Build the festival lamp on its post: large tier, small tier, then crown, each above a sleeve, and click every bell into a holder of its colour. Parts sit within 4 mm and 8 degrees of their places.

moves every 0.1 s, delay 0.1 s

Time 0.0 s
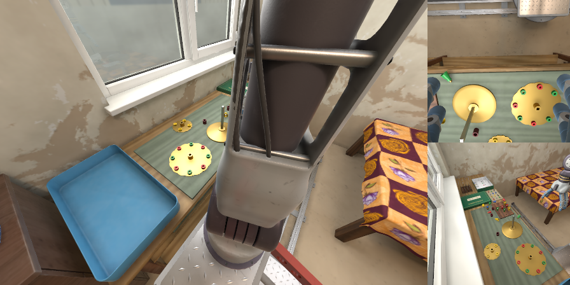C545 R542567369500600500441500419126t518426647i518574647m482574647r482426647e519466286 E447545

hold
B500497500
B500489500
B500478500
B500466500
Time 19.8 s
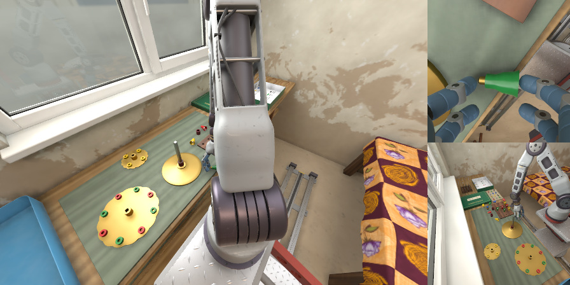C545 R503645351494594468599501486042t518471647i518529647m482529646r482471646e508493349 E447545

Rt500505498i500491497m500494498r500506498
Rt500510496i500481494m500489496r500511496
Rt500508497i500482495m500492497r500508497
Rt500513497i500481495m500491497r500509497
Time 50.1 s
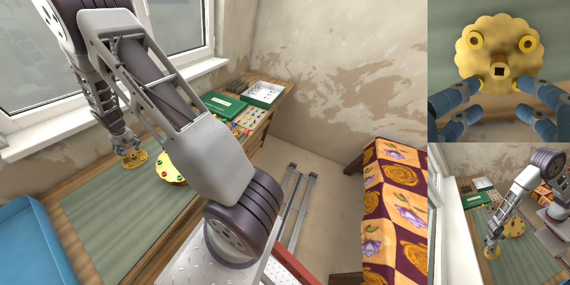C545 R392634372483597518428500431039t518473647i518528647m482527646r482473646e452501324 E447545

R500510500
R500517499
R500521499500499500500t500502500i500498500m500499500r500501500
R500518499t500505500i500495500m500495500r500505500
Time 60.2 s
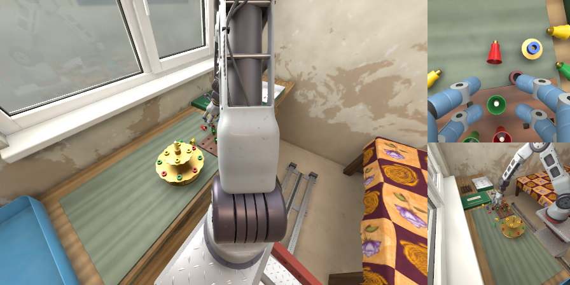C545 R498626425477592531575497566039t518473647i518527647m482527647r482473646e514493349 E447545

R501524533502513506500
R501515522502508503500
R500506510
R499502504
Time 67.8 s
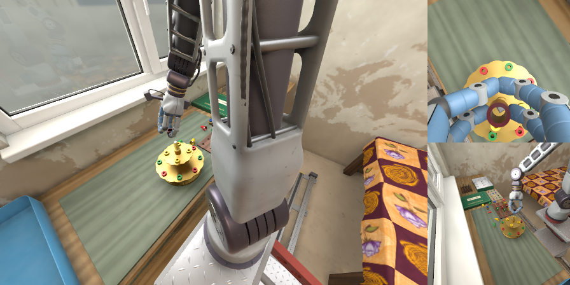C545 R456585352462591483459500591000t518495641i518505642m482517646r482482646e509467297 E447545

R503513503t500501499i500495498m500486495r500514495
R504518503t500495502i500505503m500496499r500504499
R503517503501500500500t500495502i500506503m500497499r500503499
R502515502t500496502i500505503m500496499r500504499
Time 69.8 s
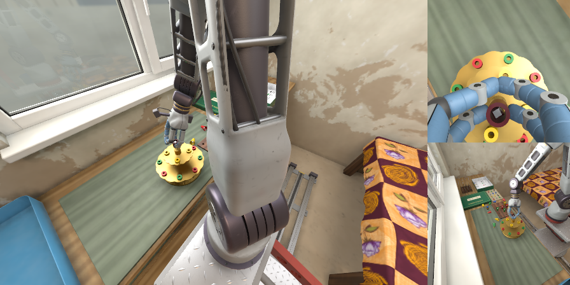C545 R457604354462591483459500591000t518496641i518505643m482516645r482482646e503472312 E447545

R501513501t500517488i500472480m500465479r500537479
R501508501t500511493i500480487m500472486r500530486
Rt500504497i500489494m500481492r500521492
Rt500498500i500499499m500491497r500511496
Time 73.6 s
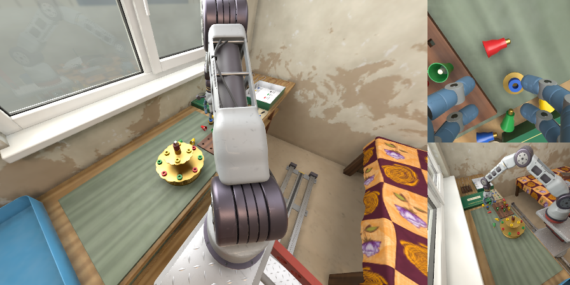C545 R497629445498600498460501592051t518466647i518533647m482533647r482467647e507517368 E447545

R503521512
R500511503
hold
hold
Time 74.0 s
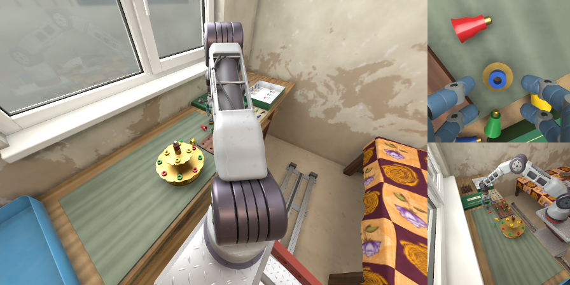C545 R499637449500600499460501592051t518466647i518533647m482533647r482467647e507522371 E447545

hold
R500505500
R500510500
R500517499501499499500
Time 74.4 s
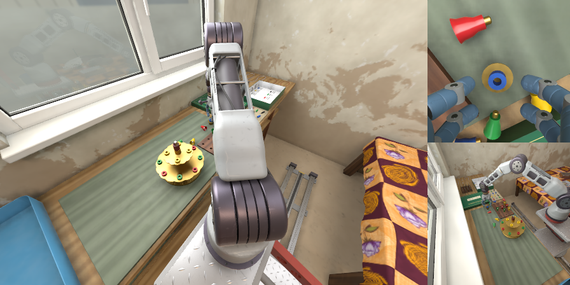C545 R499638449500600500460500592051t518466647i518533647m482533647r482467647e507522371 E447545

R500520499t500502500i500498500m500498500r500502500
R500519500t500506500i500495500m500495500r500506500
R501513500t500509500i500492500m500491500r500509500
R501506500t500511500i500489500m500489500r500511500
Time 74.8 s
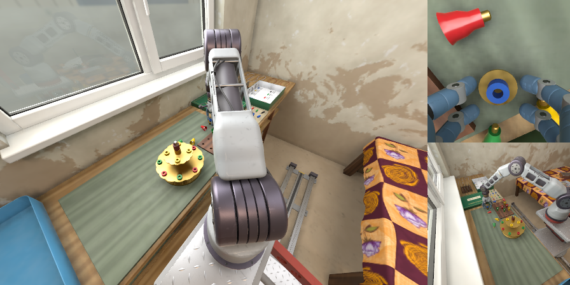C545 R499646449501600500459500591042t518471647i518529647m482529647r482471647e506527373 E447545

Rt500511500i500488500m500488500r500512500
Rt500508500i500488500m500488500r500511500
Rt500512495i500484494m500484494r500517493
Rt500527486i500463480m500466481r500534480
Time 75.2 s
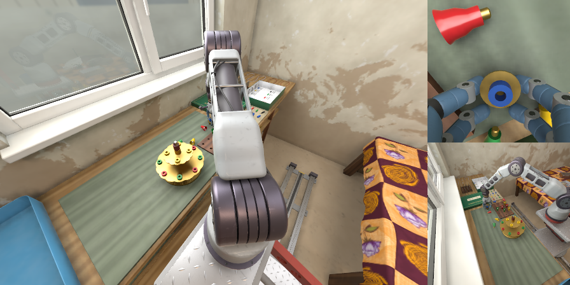C545 R499646449501600501459500591026t518479647i518522648m482515646r482485646e506527374 E447545

Rt500539475i500448461m500456464r500545463
Ri500449461m500464471r500535471
Rt500533481i500452467m500469478r500531479
Rt500527487i500458476m500476486r500524487
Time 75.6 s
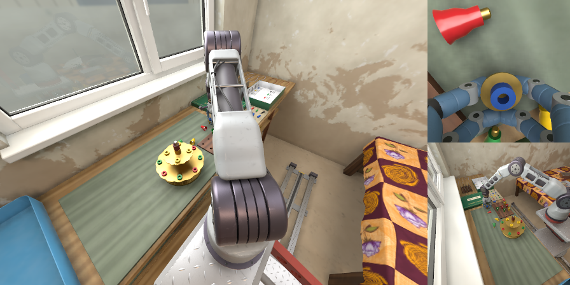C545 R499646449501600501459500591020t519484644i518520646m482505640r482496639e506527374 E447545

Rt500521492i500465483m500483492r500516493
Rt500517494i500471487m500488495r500511495
Rm500487494r500512494
hold
hold
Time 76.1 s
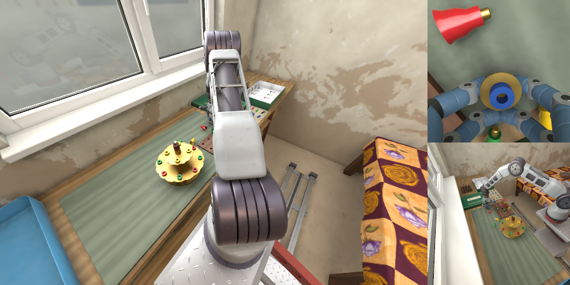C545 R499646449501600501459500591022t519482646i518520646m482507642r482496641e506527374 E447545

R499492499
R498483496
R493472484
R488467469
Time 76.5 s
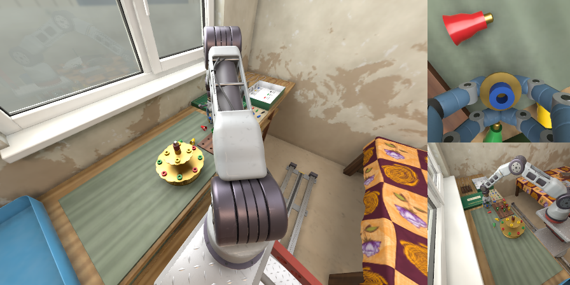C545 R498640446501600501459500591022t519482646i518520646m482507642r482496641e506521371 E447545

R483463456
R482465450
R480467447t500523490i500465482m500481489r500517490
R480469446t500527487i500460478m500476485r500522486
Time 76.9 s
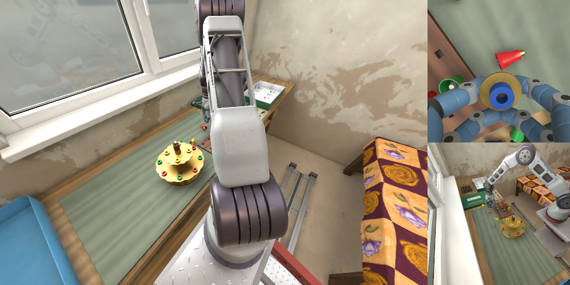C545 R491626427501600501459499591021t519483646i518520646m482506642r482496641e503501356 E447545

R480470446t500530484i500456472m500472481r500527481
R480469446499500501500t500533481i500452467m500468477r500531477
R479469446t500536478i500448462m500465472r500534472
R480469446t500537477i500447459m500463470r500536470
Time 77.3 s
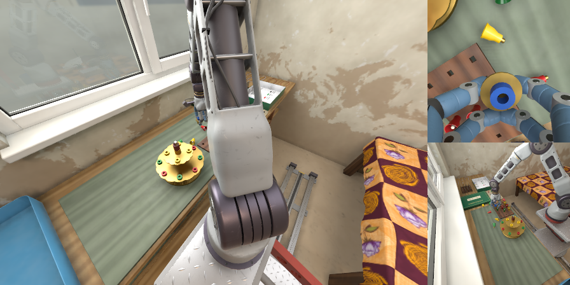C545 R483613405500600501459499591020t519484645i518520646m482506641r482496641e500486338 E447545

R480470446
R480470446
R479470447
R480470447
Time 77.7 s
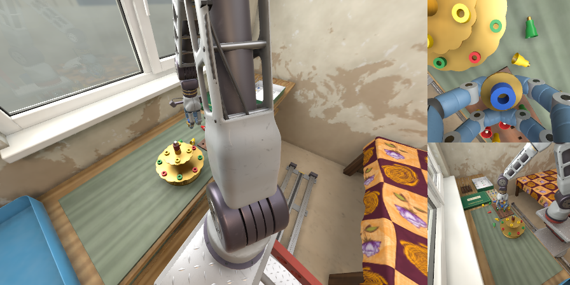C545 R476603385500600501459499591020t519484645i518520646m482506641r482497640e500477323 E447545

R481471450
R482474454
R486480465
R491487477
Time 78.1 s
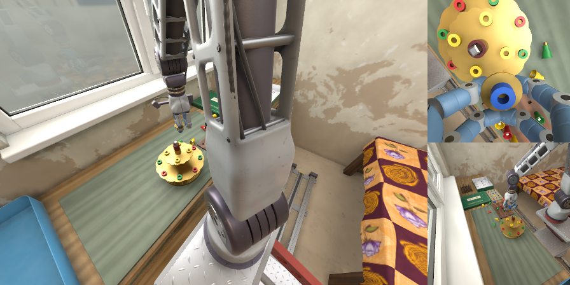C545 R468591364500600501459499591020t519484645i518520646m482506641r482497640e504468300 E447545

R496494489
Rt500532482i500451466m500468476r500530477
Rt500526487i500457474m500475483r500524484
Rt500520492i500464482m500482490r500517491
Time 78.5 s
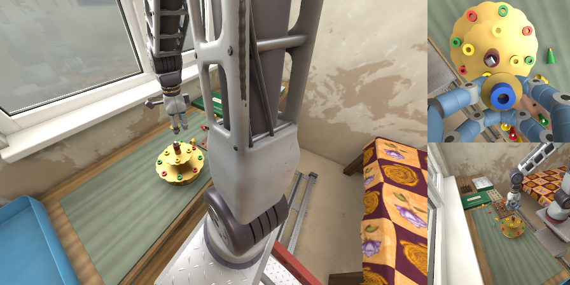C545 R467589361500600501459499591020t519484645i518520646m482506641r482497641e505468297 E447545

R499501500t500516494i500470486m500487494r500511494
R497507495502500501500
R495514489504499503500
R494517487505498503500
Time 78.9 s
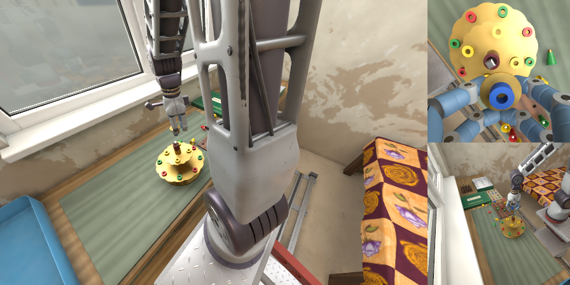C545 R466592359498600503459497591022t519482646i518520646m482506642r482496641e505468296 E447545

R495516489504498503500
R497513493
R499510497501500501500
R499509500
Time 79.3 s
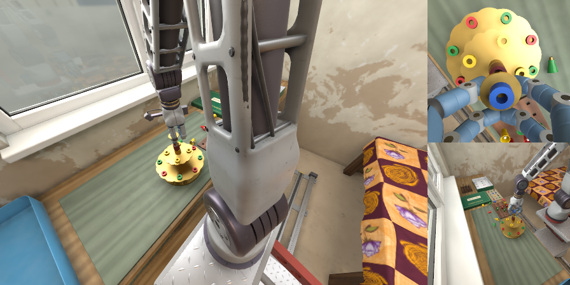C545 R464597356495600507457492590022t519482646i518520646m482506642r482496641e504468297 E447545

R500508500
R500508500
R500508500
hold
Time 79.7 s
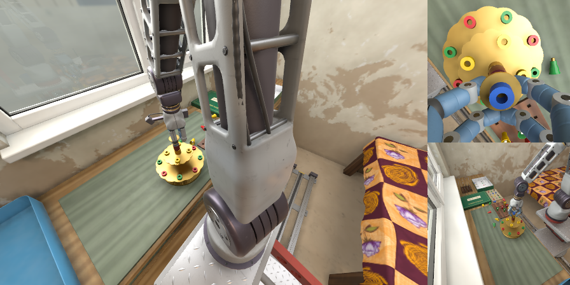C545 R464601356495600507458492590022t519482646i518520646m482506642r482496641e503468299 E447545

R500502500
hold
hold
R500503501
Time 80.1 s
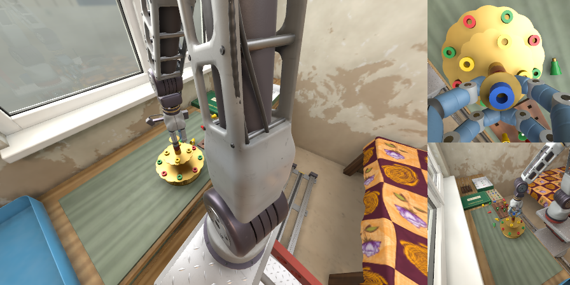C545 R464601356495600507458492590022t519482646i518520646m482506642r482495641e502469299 E447545

R500507503
R500508503
R499506502t500521492i500468484m500484491r500515492
R499503501t500525489i500463480m500479487r500520488
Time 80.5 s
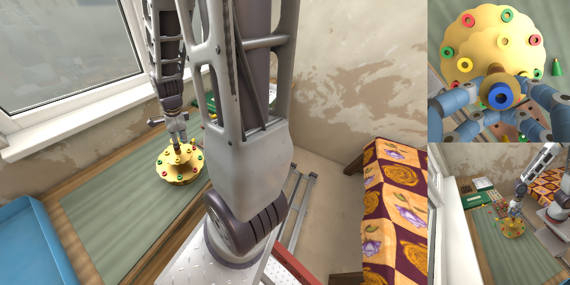C545 R464604357495600507457492590021t519482646i518519646m482506642r482496641e501469302 E447545

Rt500529486i500459475m500474483r500525484
Rt500533482i500455470m500470478r500529479
Rt500536479i500452465m500466474r500533474
Rt500529484i500459474m500471480r500527480
R500500502t500510496i500484494m500489495r500510495
R500498503t500499500i500500501m500500501r500500501
Rm500501500r500499500
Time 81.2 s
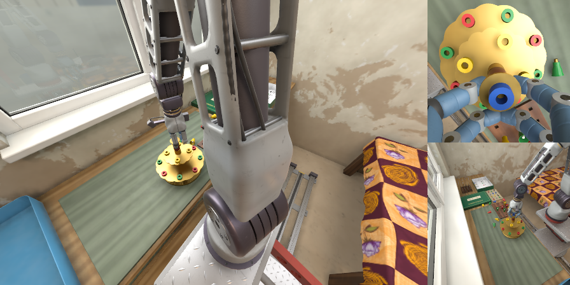C545 R464604357495600507457492590022t519481646i518519646m482506642r482496641e501469302 E447545

Rt500500501i500501500
Rt500501500i500501499m500500499r500500499
Rt500499500i500503499m500502500r500498500
Rt500495499i500508500m500510502r500489502
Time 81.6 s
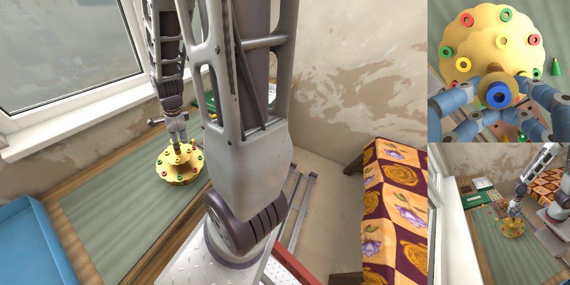C545 R464603357495600507457492590027t519478647i518521646m482509642r482494642e501469302 E447545

Rt500490499i500512500m500517503r500481504
Rt500486499i500513500m500520503r500478504
Rt500492500i500508500m500517502r500482503
Rt500498500r500489501
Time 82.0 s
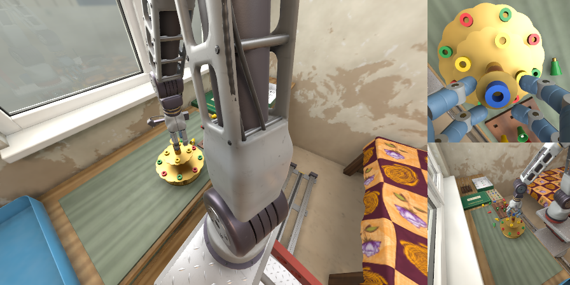C545 R464603357495600507458492590053t519465646i518534646m482527646r482473646e501469302 E447545

Ri500500501m500506501r500494501
hold
hold
R500491500r500499500
R500481500
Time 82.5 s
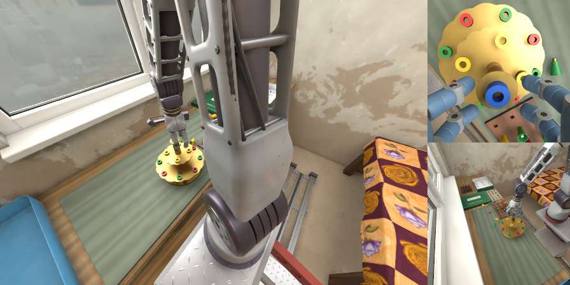C545 R464603357495600507458492590051t519466646i518534647m482533647r482467647e502469301 E447545

R500467502501506498500
R499458505501514497500
R497458513501524494500
R496466522500533492500
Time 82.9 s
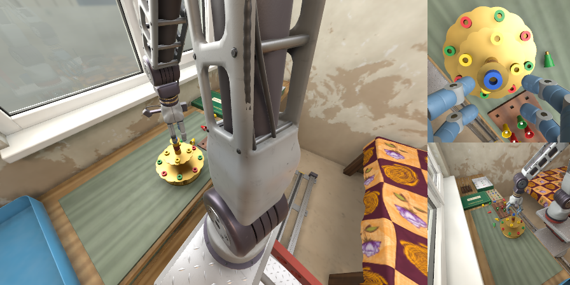C545 R464589359499600508469492595051t519467646i518534647m482533647r482467647e506467293 E447545

R494476528499538490500
R494483529499539490500t500501501i500498500m500498500r500502500
R493497529498540490500t500504501i500495500m500495500r500505500
R494508527496540491500t500504500i500495500
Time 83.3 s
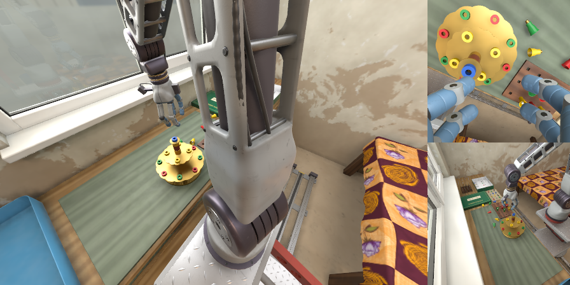C545 R463580368514599504513494599051t519467646i518533647m482533647r482467647e501469300 E447545

R494518524495540492500t500505500i500494500m500495500r500505500
R494522520494540492500t500502500i500498500m500498500r500502500
R493525518493540493500t500512497i500483495m500483495r500517495
R493526516492540494500t500501500i500498500m500499500r500501500
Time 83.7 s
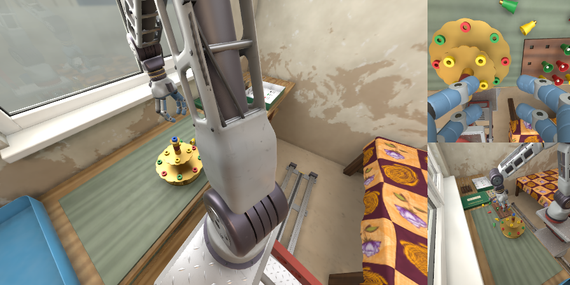C545 R460587378524596484569495572040t519472647i518528647m482528647r482472647e488480322 E447545

R494527515492540496500t500507499i500490498m500491498r500509498
R495528515491540497500t500497501i500506502m500506502r500494502
R496528515491539499500
R495529514491539500500
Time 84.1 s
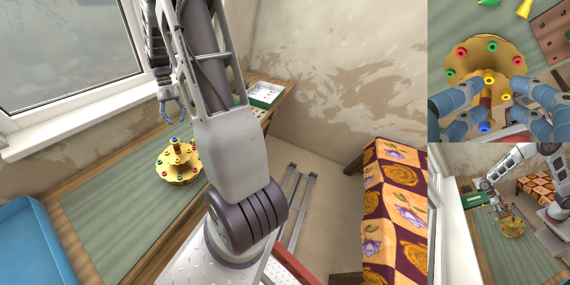C545 R457596383516592463595496531026t519478646i518520645m482520645r482479645e485488335 E447545

R496529514491540501500
R497531514491540503500
R498531514491540504500
R498532514492539505500
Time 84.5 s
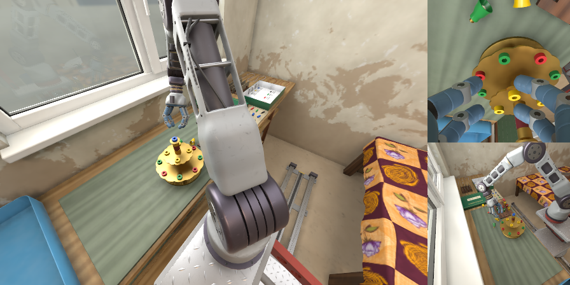C545 R455608388490586450597498476034t519475646i518525647m482525646r482475646e489498349 E447545

R499534515493539506500
R499535516494538507500
R500537516495536507500
R500536514497533507500
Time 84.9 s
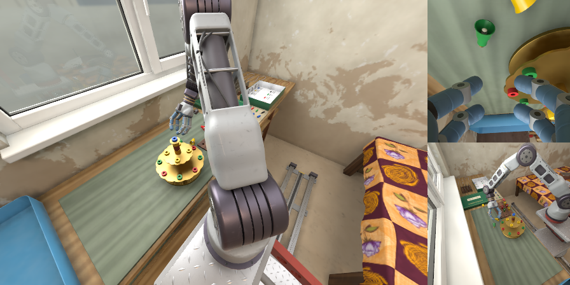C545 R453624396452577457565499424035t519475646i518525647m482525646r482475646e498507360 E447545

R501529511498525506500
R500520507499517504500
R500510504
R500504501501503500500
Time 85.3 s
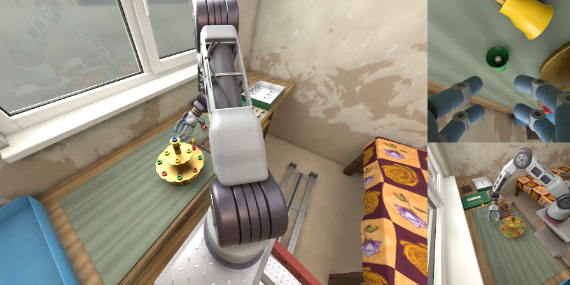C545 R452634400436572473538499407035t519475646i518525647m482525646r482475646e502512364 E447545

hold
hold
hold
hold
R499502499500497500500
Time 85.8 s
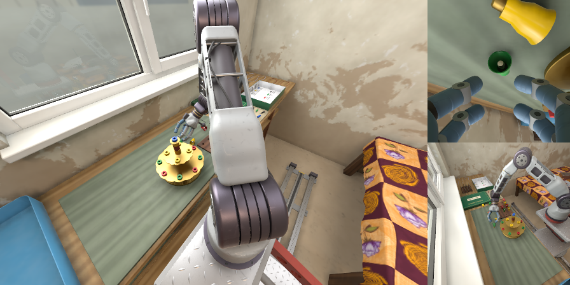C545 R452635400436572474537500407035t519475646i518525647m482525646r482475646e502511364 E447545

R499505499500494500500
R498508498499490500500
R497511497499487500500
R495515496500489500500
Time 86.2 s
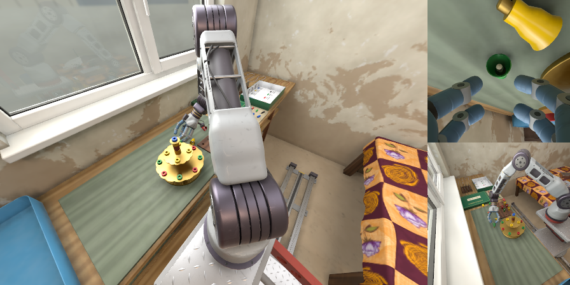C545 R452637400438572468546500411035t519475646i518525647m482525646r482475646e501514366 E447545

R493516495500493500500t500501500i500498500m500499500r500501500
R494513496t500504500i500495500m500495500r500505500
R495509498500499500500t500508500i500491500m500492500r500508500
R498505499t500510500i500495500m500490500r500510500
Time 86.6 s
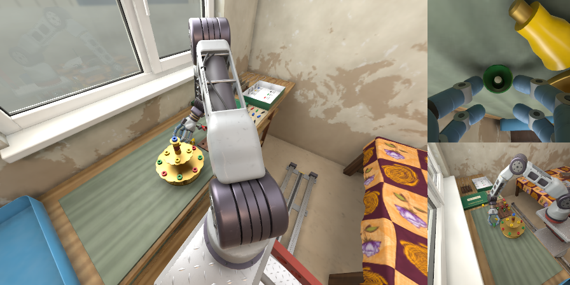C545 R450643398442572462554500416027t519479646i518521647m482522646r482478646e497520369 E447545

R499502499t500504500i500495500m500496500r500505500
Rt500498500i500500499m500496500r500505500
Rt500515494i500476490m500480491r500520491
Rt500530484i500458475m500461476r500538476
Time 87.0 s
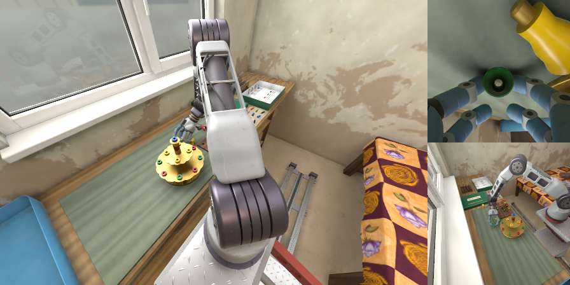C545 R449643398442572462554500416021t519481646i518518646m482513645r482487645e497520369 E447545

Rt500541474i500448460m500453461r500546461
Rt500538475i500450462m500463470r500537470
Rt500537477i500450464m500465473r500535473
Rt500536478i500451465m500466474r500534474
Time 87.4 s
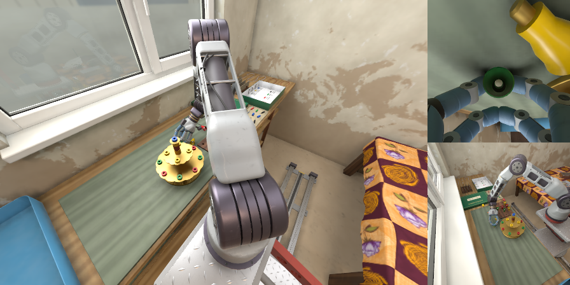C545 R449643397442572462554500416018t519484645i518517646m482504641r482495641e497520369 E447545

hold
R500499500500499500500t499537476i500449462m500464471r500536471
R500495500501497499500t499538475i500448460m500463469r500538469
R500490500502492498500i500448459m500462469
R499485498504483495500
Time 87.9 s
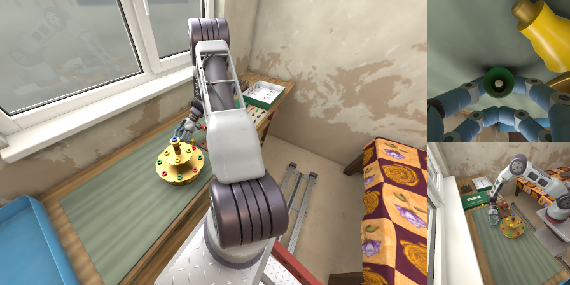C545 R449641397445573460558500419018t518484645i518517646m482504641r482496641e496519368 E447545

R498483497507473492500
R498482495510467491500
R500483495512464492500
R501484493513463493500
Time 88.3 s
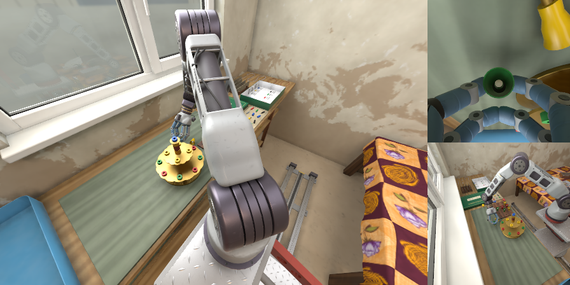C545 R450635395472584453587501450018t518484645i518517646m482504641r482495641e488514363 E447545

R501485493514462494500
R502486492514463496500
R503487492514463498500
R504487492515463500500
